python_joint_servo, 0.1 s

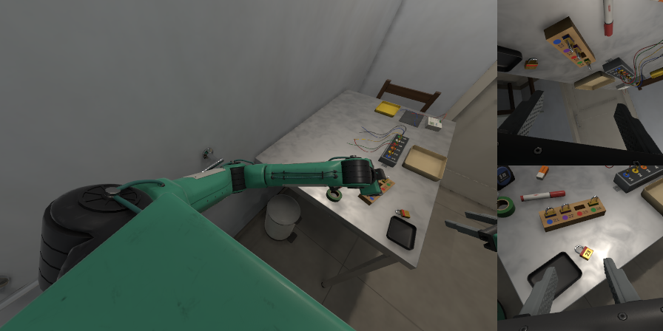R joints 27 52 -16 104 72 -68 145, 645 -353 178, 54 45 -71, 77 -59 22, 57. L joints 51 9 -62 96 18 -66 10, 672 -122 171, 70 -43 -58, 70 59 40, 88. Torso joints 721. Head 35 48. Camera 120 40 650, 55 38 -74, 57 -82 -1
right.servo_j([0.463, 0.906, -0.281, 1.821, 1.252, -1.186, 2.531])
right.gripper.move(0.057)
left.servo_j([0.898, 0.161, -1.084, 1.670, 0.310, -1.146, 0.178])
left.gripper.move(0.088)
torso.move(0.721)
head.move(0.607, 0.837)

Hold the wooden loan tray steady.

right.servo_j([0.463, 0.906, -0.282, 1.822, 1.250, -1.187, 2.533])
left.servo_j([0.897, 0.164, -1.082, 1.672, 0.311, -1.145, 0.181])
head.move(0.611, 0.838)
